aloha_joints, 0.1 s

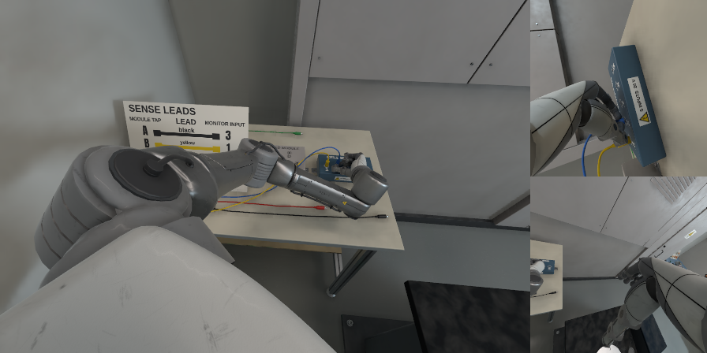R joints 94 62 -45 107 -100 103 -117, 544 -145 558, 0 0 -100, 100 0 0, 104, tips 9 -10 133, 25 112 135, 7 113 135, -11 113 131. L joints 45 29 -74 73 -6 -89 44, 711 291 58, 5 86 -52, -100 7 2, 0, tips 18 -40 122, 19 -61 124, 7 -49 67, -11 -47 60. Torso joints 863. Base. Head 46 51. Camera 110 54 706, 44 46 -77, 72 -70 0
[0.790, 0.512, -1.290, 1.277, -0.108, -1.557, 0.769, 0.00, 0.018, -0.040, 0.122, 0.019, -0.061, 0.124, 0.007, -0.049, 0.067, -0.011, -0.047, 0.060, 1.635, 1.078, -0.787, 1.875, -1.744, 1.804, -2.049, 1.00, 0.009, -0.010, 0.133, 0.025, 0.112, 0.135, 0.007, 0.113, 0.135, -0.011, 0.113, 0.131, 0.863, 0.000, 0.000, 0.000, 0.799, 0.882]

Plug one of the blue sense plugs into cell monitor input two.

[0.790, 0.513, -1.290, 1.277, -0.108, -1.557, 0.768, 0.01, 0.021, -0.059, 0.113, 0.022, -0.045, 0.114, 0.007, -0.048, 0.067, -0.011, -0.047, 0.059, 1.635, 1.078, -0.787, 1.875, -1.744, 1.804, -2.048, 1.00, 0.009, -0.010, 0.133, 0.025, 0.112, 0.135, 0.007, 0.113, 0.135, -0.011, 0.113, 0.131, 0.863, 0.000, 0.000, 0.000, 0.798, 0.882]
